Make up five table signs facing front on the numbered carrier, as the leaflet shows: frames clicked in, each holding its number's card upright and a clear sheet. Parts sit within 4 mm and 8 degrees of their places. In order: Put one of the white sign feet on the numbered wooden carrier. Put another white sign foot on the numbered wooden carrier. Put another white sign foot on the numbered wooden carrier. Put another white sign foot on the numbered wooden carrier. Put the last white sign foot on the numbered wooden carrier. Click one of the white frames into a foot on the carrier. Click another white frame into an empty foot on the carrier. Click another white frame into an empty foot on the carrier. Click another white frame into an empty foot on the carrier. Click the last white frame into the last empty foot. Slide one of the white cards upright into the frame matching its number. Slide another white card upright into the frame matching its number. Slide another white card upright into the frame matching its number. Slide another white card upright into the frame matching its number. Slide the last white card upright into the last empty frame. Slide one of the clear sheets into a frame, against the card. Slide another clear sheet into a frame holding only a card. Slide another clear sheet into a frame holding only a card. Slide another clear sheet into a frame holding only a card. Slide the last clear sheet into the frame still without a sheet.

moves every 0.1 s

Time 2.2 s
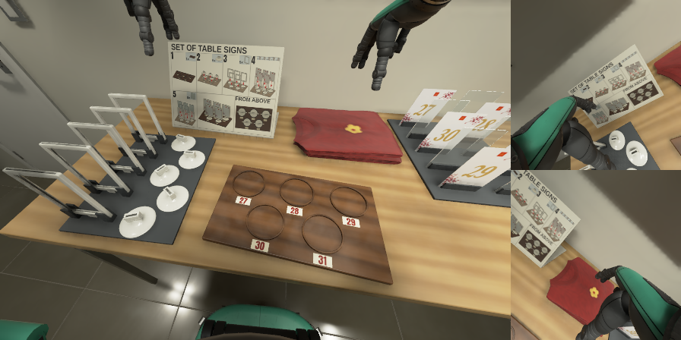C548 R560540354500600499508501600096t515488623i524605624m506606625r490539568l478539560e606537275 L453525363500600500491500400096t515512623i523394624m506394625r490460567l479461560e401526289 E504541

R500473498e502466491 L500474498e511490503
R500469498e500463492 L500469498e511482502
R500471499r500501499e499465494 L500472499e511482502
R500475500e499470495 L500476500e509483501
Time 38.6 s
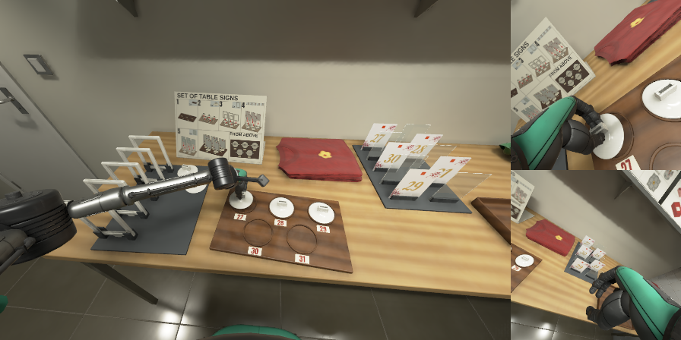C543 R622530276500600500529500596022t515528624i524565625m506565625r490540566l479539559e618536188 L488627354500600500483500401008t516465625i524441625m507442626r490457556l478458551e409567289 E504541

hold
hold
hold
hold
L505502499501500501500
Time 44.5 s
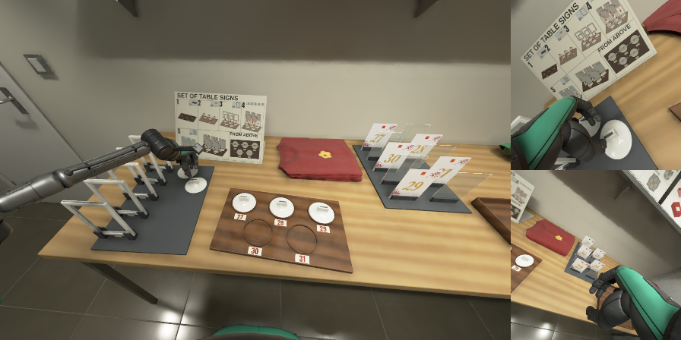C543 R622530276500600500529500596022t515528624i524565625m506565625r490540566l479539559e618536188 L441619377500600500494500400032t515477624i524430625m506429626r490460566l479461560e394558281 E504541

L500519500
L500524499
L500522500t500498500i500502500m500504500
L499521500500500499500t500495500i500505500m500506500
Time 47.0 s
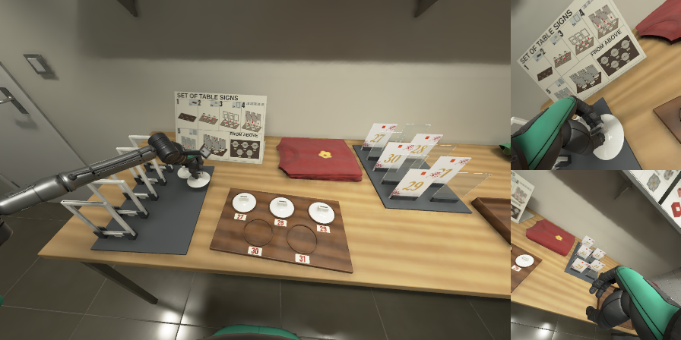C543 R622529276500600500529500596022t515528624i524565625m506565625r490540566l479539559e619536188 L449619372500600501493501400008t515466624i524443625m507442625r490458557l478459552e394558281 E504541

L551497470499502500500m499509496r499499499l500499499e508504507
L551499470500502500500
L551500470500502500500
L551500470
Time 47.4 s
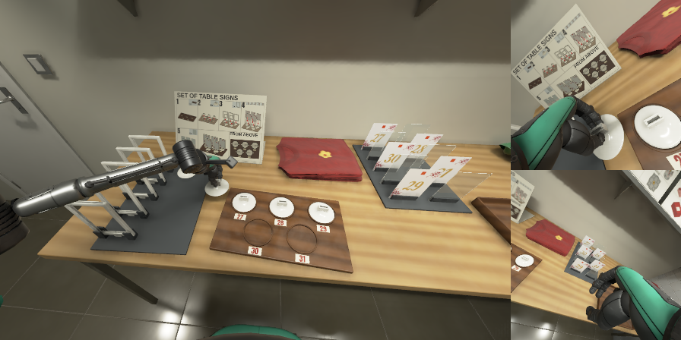C543 R622529276500600500529500596022t515528624i524565625m506565625r490540566l479539559e619535188 L469618360500600500491500400008t515466624i524443625m506443625r490458556l478458551e398561284 E504541

L551500470499502500500
L550500470e524510514
L550501470500502501500e527510514
L550500470e530511514
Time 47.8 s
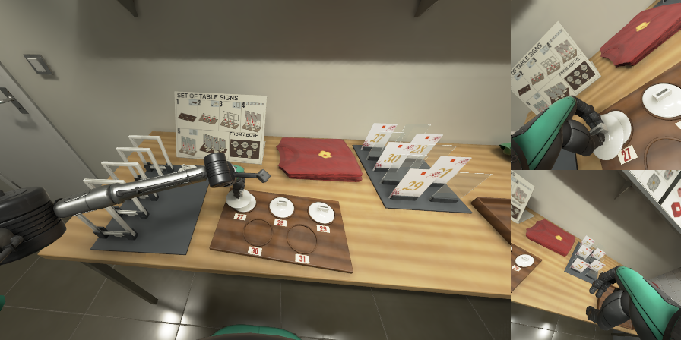C543 R622529276500600500529500596022t515528624i524565625m506565625r490540566l479539559e619535188 L487618349500600500489500401008t515466624i524443625m506443625r490458556l478458551e407566289 E504541

L551500469500502500500e533513513
L551500470e536512513
L551500470499502500500
L550500470500502500500
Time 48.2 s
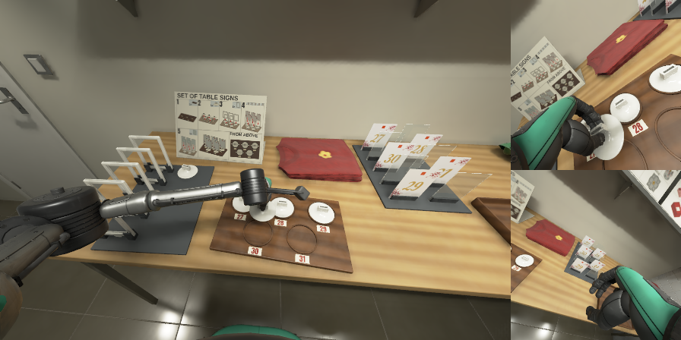C543 R622530276500600500529500596022t515528624i524565625m506565625r490540566l479539559e618536188 L510618335500600500486500401008t515466624i524443625m506443625r490458556l478458551e422571294 E504541

L550501469500503500500
L550502470500503500500e544508505
L549505471e546507503
L544509473e543508499
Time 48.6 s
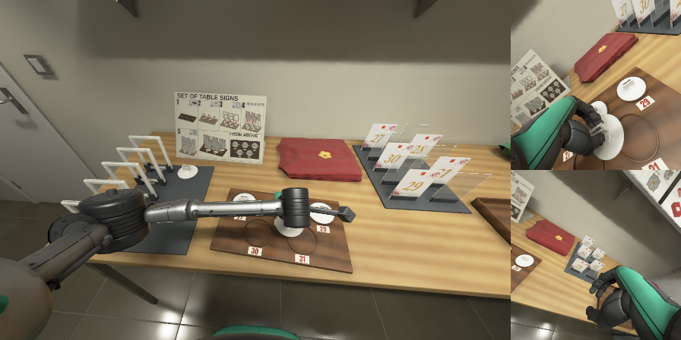C543 R622530276500600500529500596022t515528624i524565625m506565625r490540566l479539559e618536188 L530620323500600500483500401008t515466624i524443625m506443625r490458556l478458551e440575296 E504541

L530516482e529510496
L513520492e513508495
L502515498
L499506500
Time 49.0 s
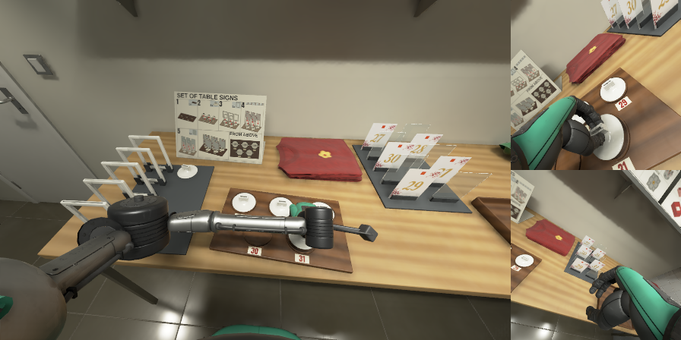C543 R622529276500600500529500596022t515528624i524565625m506565625r490540566l479539559e618536188 L538626318499600500483500401008t515466624i524443625m506443625r490458556l478458551e447578295 E504541

hold
hold
hold
L500499500
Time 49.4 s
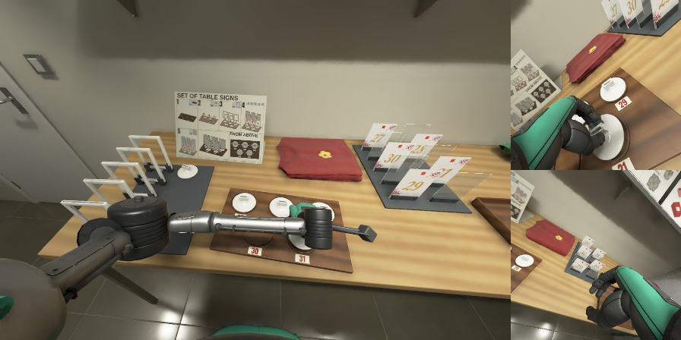C543 R622530276500600500529500596022t515528624i524565625m506565625r490540566l479539559e618536188 L538626318500600500483500401008t515466624i524443625m506443625r490458556l478458551e447578295 E504541

hold
hold
hold
L500501500501500500500
L501503500502500501500
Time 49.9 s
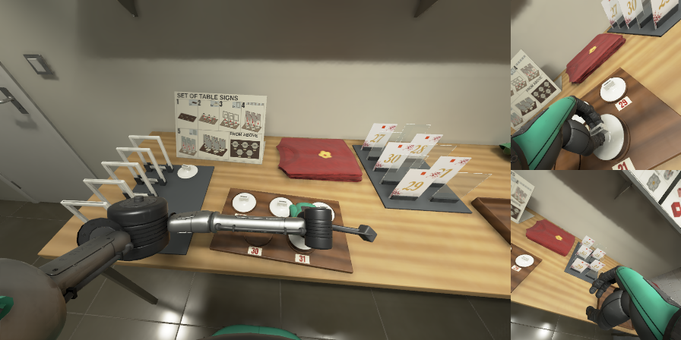C543 R622529276500600500529500596022t515528624i524565625m506565625r490540566l479539559e618536188 L538626318500600500483500401008t515466624i524443625m506443625r490458556l478458551e447578295 E504541

L501504500502500501500
L501504500502500501500
L501505499502500501500
L501505499
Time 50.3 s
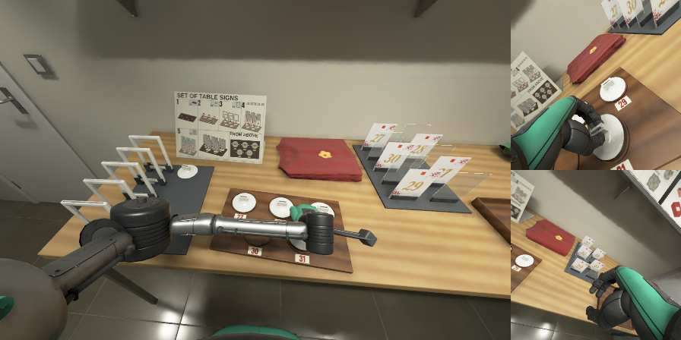C543 R622530276500600500529500596022t515528624i524565625m506565625r490540566l479539559e618536188 L538628318498600503483503401008t515466624i524443625m506443625r490458556l478458551e448578294 E504541

L500505500
L500505500
L500505500
L500505500
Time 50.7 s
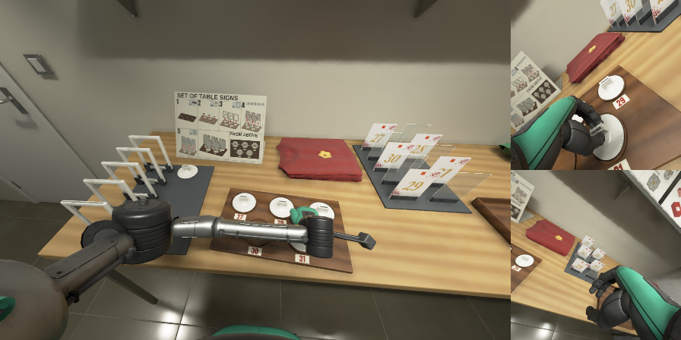C543 R622529276500600500529500596022t515528624i524565625m506565625r490540566l479539559e618536188 L538630318498600503483503402008t515466624i524443625m506443625r490458556l478458551e449579294 E504541

L499505500
L499505500
L500499500
L500499500
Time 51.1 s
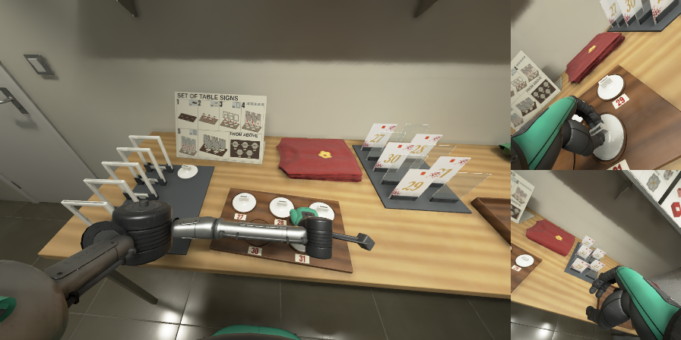C543 R622529276500600500529500596022t515528624i524565625m506565625r490540566l479539559e619536188 L538631319498600503483503402008t515466624i524443625m506443625r490458556l478458551e449579294 E504541

hold
hold
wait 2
L499499500t501490497i499505498m500505497
L499498500t500498500i500501500m500501500
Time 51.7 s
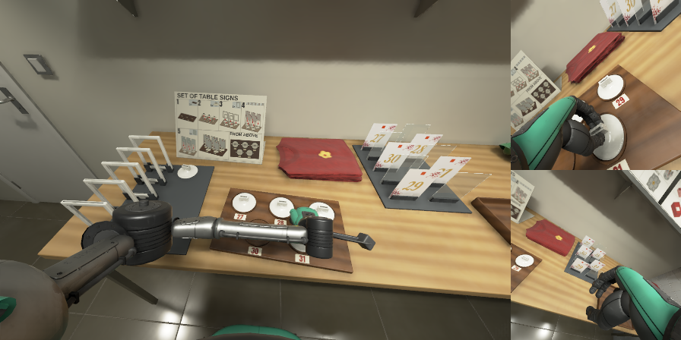C543 R622529276500600500529500596022t515528624i524565625m506565625r490540566l479539559e618536188 L538631318498600503483503402009t515466624i524442625m506443625r490458556l478458551e449579293 E504541

Lt500501500i500499500m500499500
Lt500501500i500498500m500499500
Lt500501500i500498500m500498500
Lt500502500i500497500m500497500
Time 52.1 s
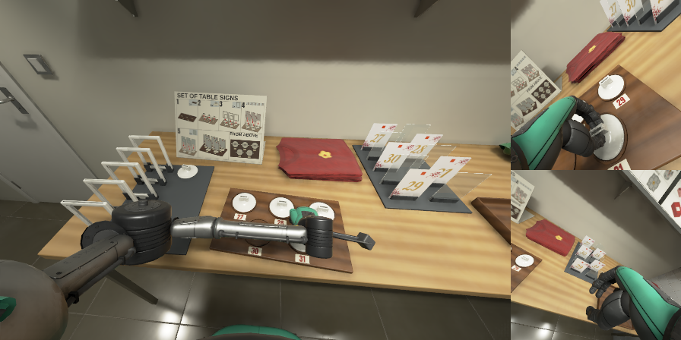C543 R622529276500600500529500596022t515528624i524565625m506565625r490540566l479539559e618536188 L538631318498600503483503401013t515468625i524440626m506441626r490458556l478458551e448579294 E504541

Lt500507500i500492500m500492500r500501502l500501502
Lt500509500i500490500m500490500r500501504l501502503
Lt500506500l501502505
Li499497500r500501506
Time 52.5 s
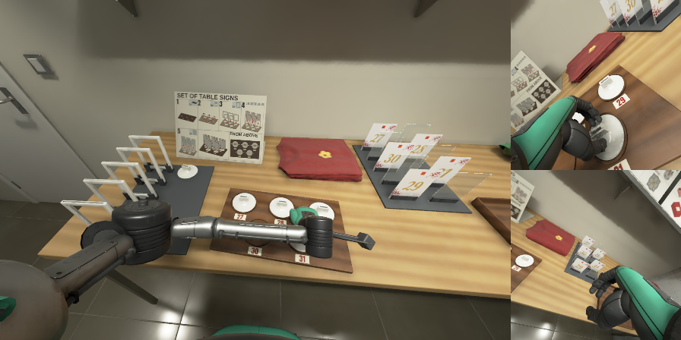C543 R622530276500600500529500596022t515528624i524565625m506565625r490540566l479539559e618536188 L538631318498600503483503401031t515476625i524431626m506431626r490459560l478460554e448579294 E504541

hold
L500496500r500501505l500500502
L498484502r500500502
L491475506r500500502l500500502
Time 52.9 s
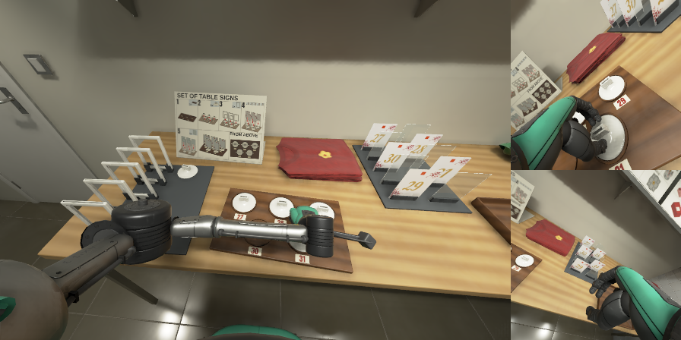C543 R622530276500600500529500596022t515528624i524565625m506565625r490540566l479539559e618536188 L538628318498600503483503402032t515477625i523430626m506430626r490460565l478461558e448579294 E504541

L476479517500500501500
L461490526500501502500e464488506
L454495532500501502500l501500501e458487504
L453497532500502502500e458487501
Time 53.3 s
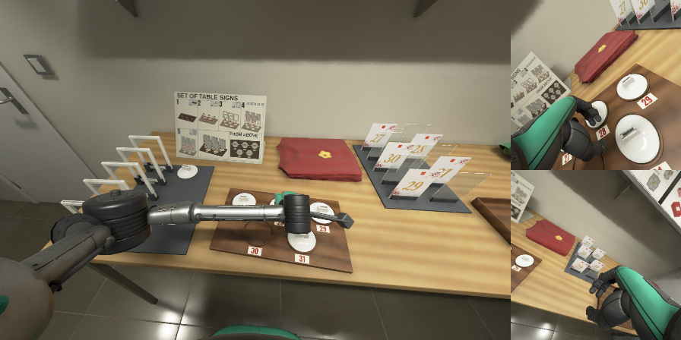C543 R622530276500600500528500596022t515528624i524565625m506565625r490540566l479539559e618536188 L525623327496600504482503402032t515477625i523430626m506430626r490460566l478461559e436574296 E504541

L454498532500502502500e460488498
L454499532500502502500e462488495
L454499532500502502500e464487494
L454498532
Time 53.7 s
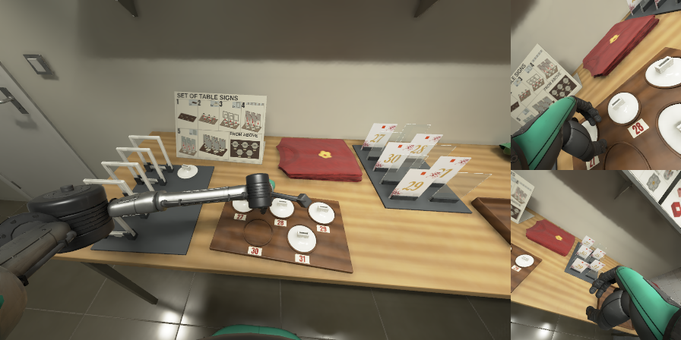C543 R622529276500600500529500596022t515528624i524565625m506565625r490540566l479539559e618536188 L506622341493600504479502402032t515477625i523430626m506430626r490460566l479461559e420569295 E504541

L454498532500501502500
L454498531500501502500
L454498531500502502500
L454498532e477486491
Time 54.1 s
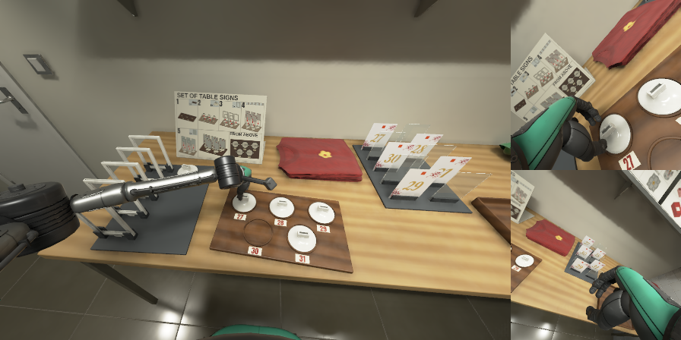C543 R622529276500600500529500596022t515528624i524565625m506565625r490540566l479539559e619536188 L488621353491600504477502403032t515477625i523430626m506430626r490460566l479461559e409565291 E504541

L454499532500501502500e481486493
L454498532500501502500e483487493
L454499531500502502500
L454498532501502502500
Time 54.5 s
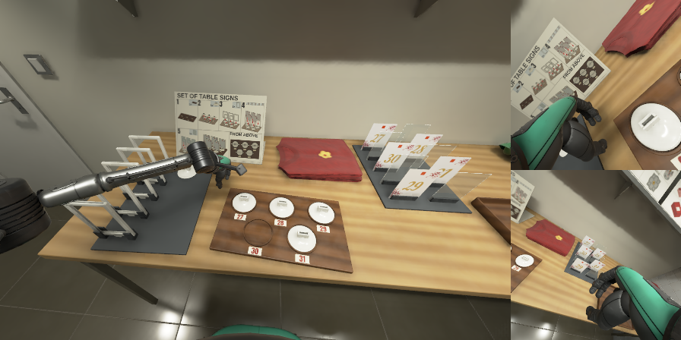C543 R622530276500600500529500596022t515528624i524565625m506565625r490540566l479539559e618536188 L470621366489599504475501403032t515477625i523430626m506430626r490460566l479461559e402560288 E504541

L454499531
L454498531500501502500
L454498532500502502500
L455498532
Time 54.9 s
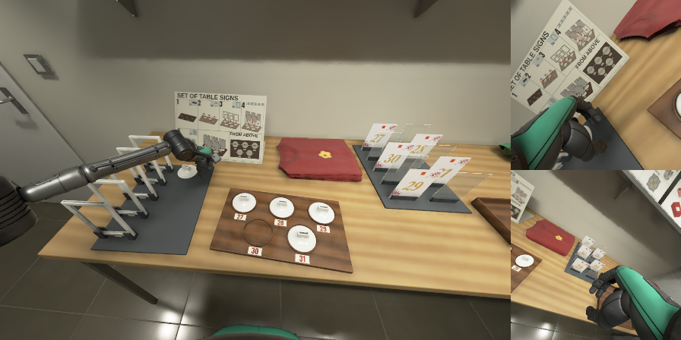C543 R622530276500600500529500596022t515528624i524565625m506565625r490540566l479539559e619536188 L451620379486599504472500404032t515477625i523430626m506430626r490460566l479461559e399557287 E504541

L455498531501502502500e502493505
L456498530501503503500
L459498528
L465499523
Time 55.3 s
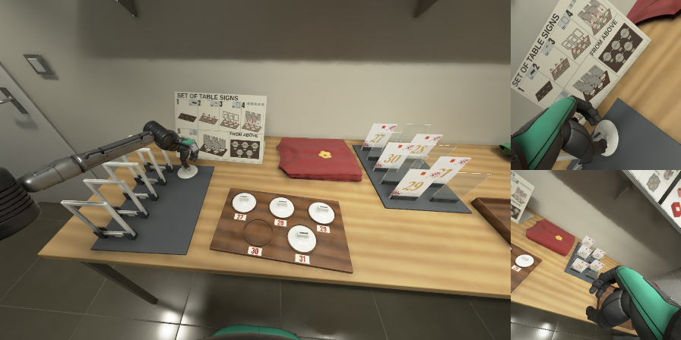C543 R622530276500600500529500596022t515528624i524565625m506565625r490540566l479539559e618536188 L433620392484599505469500405032t515477625i523430626m506430626r490460566l479461559e401555290 E504541

L476499516
L486499510
hold
hold
